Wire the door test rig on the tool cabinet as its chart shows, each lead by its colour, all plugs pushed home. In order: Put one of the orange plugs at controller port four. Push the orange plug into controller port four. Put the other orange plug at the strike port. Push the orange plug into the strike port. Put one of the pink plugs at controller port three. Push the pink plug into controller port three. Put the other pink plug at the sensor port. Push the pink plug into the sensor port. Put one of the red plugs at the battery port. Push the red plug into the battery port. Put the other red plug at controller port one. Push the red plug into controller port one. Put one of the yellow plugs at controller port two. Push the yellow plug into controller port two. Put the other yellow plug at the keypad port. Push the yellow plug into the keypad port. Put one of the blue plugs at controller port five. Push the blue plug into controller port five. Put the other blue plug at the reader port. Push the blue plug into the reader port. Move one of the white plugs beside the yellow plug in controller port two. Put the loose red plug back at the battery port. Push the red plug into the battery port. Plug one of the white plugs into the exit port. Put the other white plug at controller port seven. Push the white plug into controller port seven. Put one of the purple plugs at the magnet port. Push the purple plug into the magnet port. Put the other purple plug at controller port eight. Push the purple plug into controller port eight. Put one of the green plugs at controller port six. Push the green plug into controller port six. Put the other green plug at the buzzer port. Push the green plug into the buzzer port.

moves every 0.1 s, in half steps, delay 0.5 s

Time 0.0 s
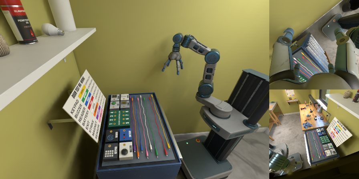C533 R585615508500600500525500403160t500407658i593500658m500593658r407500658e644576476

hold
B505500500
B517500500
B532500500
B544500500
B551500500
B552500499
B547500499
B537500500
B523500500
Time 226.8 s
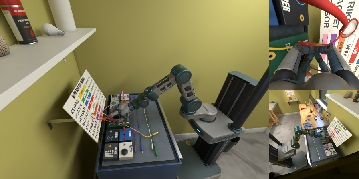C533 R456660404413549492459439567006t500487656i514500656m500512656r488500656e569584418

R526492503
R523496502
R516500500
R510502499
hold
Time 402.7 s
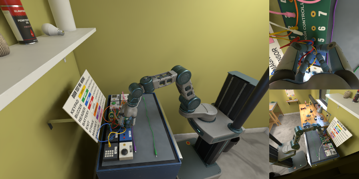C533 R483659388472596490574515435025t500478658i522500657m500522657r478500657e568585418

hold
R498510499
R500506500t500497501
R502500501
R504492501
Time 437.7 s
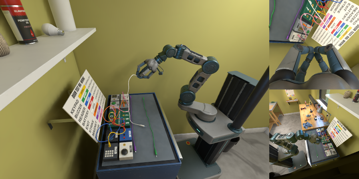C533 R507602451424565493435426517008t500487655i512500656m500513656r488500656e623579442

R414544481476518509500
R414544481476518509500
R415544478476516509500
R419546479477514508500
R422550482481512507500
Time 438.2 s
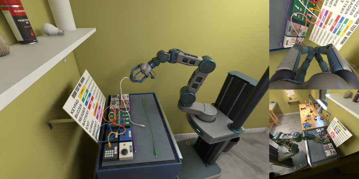C533 R493609447421561492441427534008t500487655i512500656m500513656r488500656e616578441

R425552486485512506500
R432552486487510506500
R440552488489508505500
R454554492490504503500
R470554496494502502500
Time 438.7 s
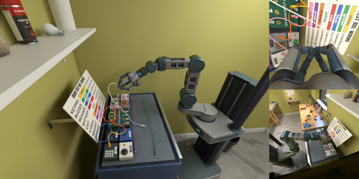C533 R471621442416554491451434557008t500487655i512500656m500513656r488500656e598576440

R483552499
R493550498
R496542499
R498530499
R498516499
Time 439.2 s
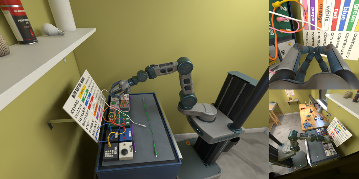C533 R455635439414551491457439567008t500487655i512500656m500513656r488500656e580579439

R500508500
hold
hold
hold
hold
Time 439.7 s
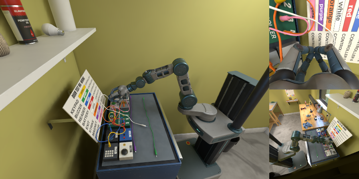C533 R453646438414550491458439567008t500487655i512500656m500513656r488500656e574581440

R500508500
R500520500
R500532500
R500538500
R500536500t500524483i463500469m500463470r537500469
R502530499
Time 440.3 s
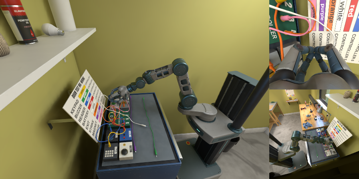C533 R453646438414550491458439567008t500487655i512500656m500513656r488500656e574582440

R502522499
R500514500
R500508500
hold
hold
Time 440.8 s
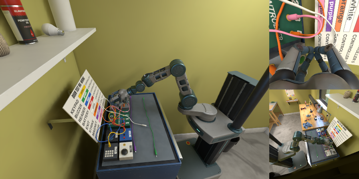C533 R453655438414551491457439567008t500487655i512500656m500513656r488500656e570583440

hold
hold
hold
hold
hold
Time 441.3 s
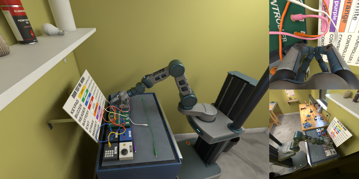C533 R453657438414551491457439567008t500487655i512500656m500513656r488500656e569584440

hold
hold
hold
hold
hold
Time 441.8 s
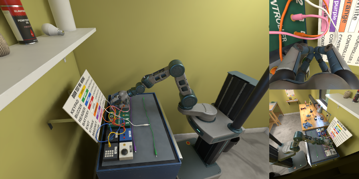C533 R453657438414551491457439567008t500487655i512500656m500513656r488500656e569584440

hold
hold
R501504502501500502500
R503510503
R505512503501502502500
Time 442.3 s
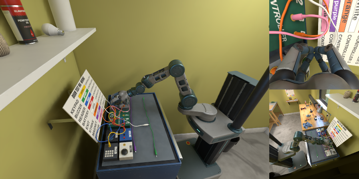C533 R453657438414551491457439567008t500487655i512500656m500513656r488500656e569584440

R505512503
R504510501
R504508501
R504504501
hold
hold
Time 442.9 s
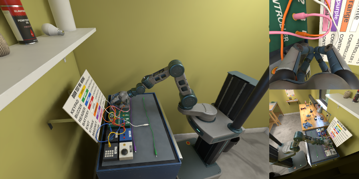C533 R454659439414550492458439567008t500487655i512500656m500513656r488500656e568584440

hold
hold
hold
hold
hold
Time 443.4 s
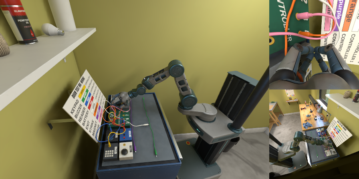C533 R455660439414550492459439567008t500487655i512500656m500513656r488500656e568584440

hold
hold
hold
hold
hold
hold
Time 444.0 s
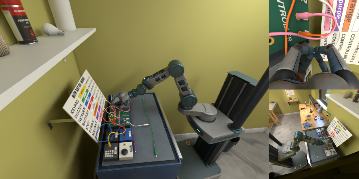C533 R455660439413549492459438567008t500487655i513500656m500513656r488500656e568584440

hold
hold
hold
hold
hold
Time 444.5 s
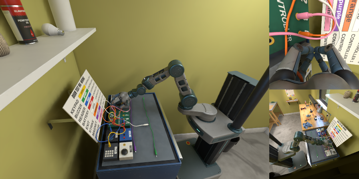C533 R455660439413549492459438567008t500487655i513500656m500513656r488500656e568584440

hold
hold
hold
hold
hold
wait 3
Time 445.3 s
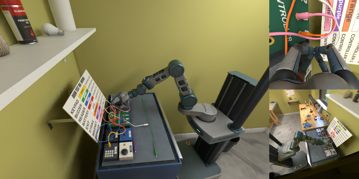C533 R455660439413549492459438567008t500487655i513500656m500513656r487500656e568584440

hold
hold
hold
hold
hold
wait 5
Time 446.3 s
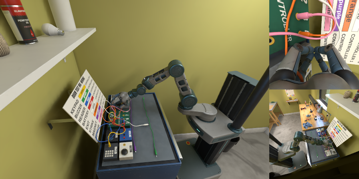C533 R455660439413550492459439567008t500487655i513500656m500513656r487500656e568584440

hold
hold
hold
hold
hold
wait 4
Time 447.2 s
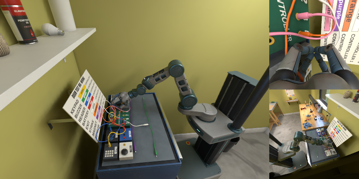C533 R455660439413549492459438567008t500487655i513500656m500513656r487500656e568584440

hold
hold
hold
hold
hold
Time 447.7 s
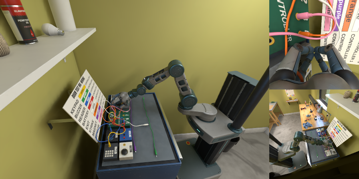C533 R455660439413549492459438567008t500487655i512500656m500513656r487500656e568584440

hold
hold
hold
Rt500512493r527500480
Rt500490505i473500481m500472480r493500500
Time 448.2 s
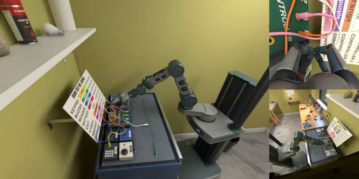C533 R455660439413549492459439567008t500487655i512500656m500513656r487500656e568584440

Rt500485506
Rt500481508r493500500
Rt500493503r492500500
Rt500505498m500473481r498500500
Rt500513494i472500481
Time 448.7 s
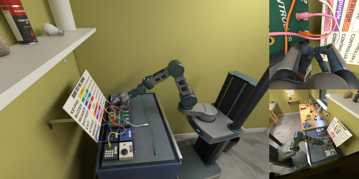C533 R455660439413550492459439567008t500487655i513500656m500513656r487500656e568584440

Rt500507497r502500500
R500502500i475500484m500479487
hold
hold
hold
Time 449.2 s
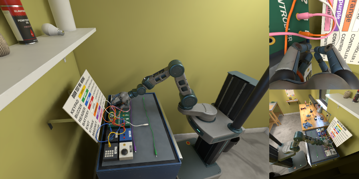C533 R455660439413550492459439567017t500477660i513500656m500513655r479500655e568584440

Ri476500484m500478486
hold
R501498502
R504498501
R509496502499500498500
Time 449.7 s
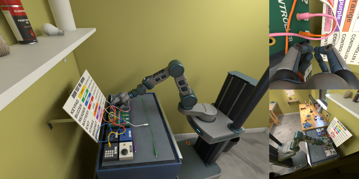C533 R455661439414550492459439567012t500483658i512500656m500513656r481500655e568584440

R513494501501500496500
R515494502501500496500
R518494503501498496500
R516494506501498496500
R514498506501500496500
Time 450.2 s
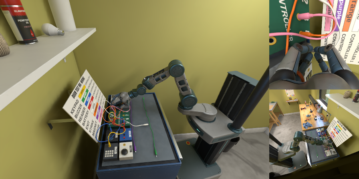C533 R455660439414550492459439567012t500482658i512500656m500514656r481500655e568584440

R512498505
hold
hold
hold
R501500504r500500501
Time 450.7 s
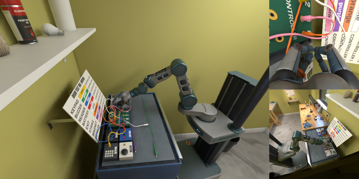C533 R459659439416553493456440567013t500482658i511500656m500514656r481500655e572582440

Rr502500501
hold
Rr504500500
hold
hold
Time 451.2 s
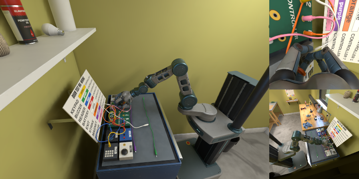C533 R460659439416554493456440567004t500482658i488500639m500505652r479500656e573582440

hold
hold
Rr503500499
hold
hold
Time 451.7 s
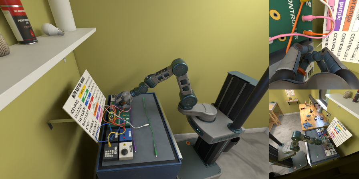C533 R460659439416554493456440567002t500482658i486500637m500503650r479500658e573582440

hold
hold
hold
Rt500496500i509500508m500506505r499500499
Ri514500512m500513506
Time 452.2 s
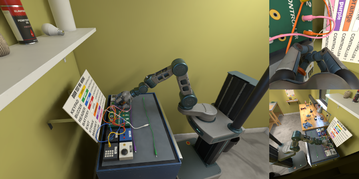C533 R460659439416554493456440567002t500482658i486500637m500503650r479500658e573582440

Rm500512505
Ri515500511m500510503
Ri514500508m500508501
Ri513500506m500506501
Ri512500505
Ri512500504
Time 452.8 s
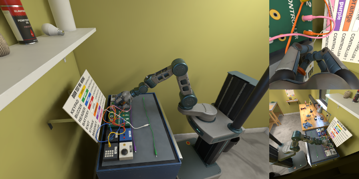C533 R460659439416554493456440567010t500479658i489500641m500508654r478500658e573582440

Ri512500504
Ri509500503
hold
hold
R499494502
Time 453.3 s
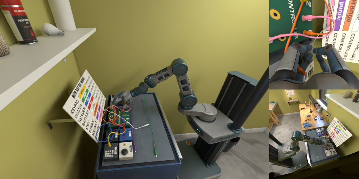C533 R460659439416554493456440567024t500478658i510500654m500521657r478500657e573582440

R496486501t500499500i501500500
R494476502
R494468502
R494458502
R496454501
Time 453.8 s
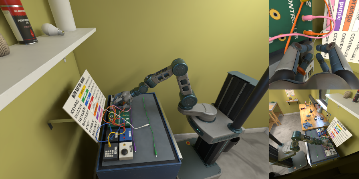C533 R460659439416554493456440567024t500478658i521500658m500522658r478500657e573582440

R498462499
R498472499
hold
R500494500
hold
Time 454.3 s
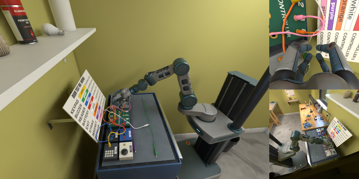C533 R459652440416554493456440567025t500477658i522500658m500522658r478500657e575581440

hold
hold
R502484499501500496500t500503499i496500499m500496499r503500499
R508462500501500489500t500508496i488500495m500488495r511500495
R518436497501500483500t500504498i495500498m500495498r504500498
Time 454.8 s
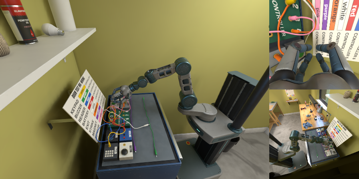C533 R458647439416554493456440567025t500477658i522500658m500522658r478500657e577580439

R527422492502498477500t500507497i488500495m500489495r511500495
R544434477506496471500t500498501i500500501m500500501r499500501
R560454460510492468500t500504499i493500497m500493497r507500497
R576476443511490466500t500494503i507500503m500507503r493500504
R585494434513488465500t500497502i507500503m500507503
R589504431513486465500
